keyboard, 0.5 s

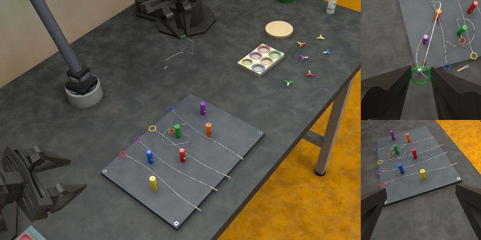R -246 626 465, 65 58 49, 57 6 -82, 66. L -40 622 895, 26 87 -42, -85 0 -53, 19. Camera 819, -5 72 69, 100 7 0

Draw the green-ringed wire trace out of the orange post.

L> d42 r5 s28 k3 e1 l1 x10
